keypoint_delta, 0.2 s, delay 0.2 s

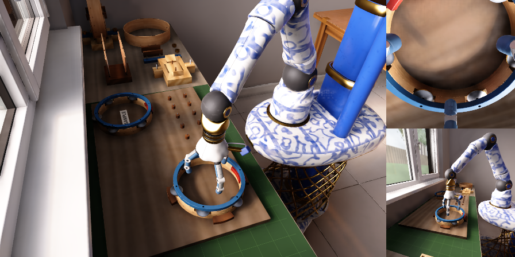R 62 670 550, 0 100 -1, -65 -1 -76, 115, tips 0 -68 147, 56 32 146, -55 32 146. Base. Camera 758, 1 67 75, 100 -1 0

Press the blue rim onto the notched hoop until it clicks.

R532423494493501490508501508t500504500i494497500m505497500 B500500500
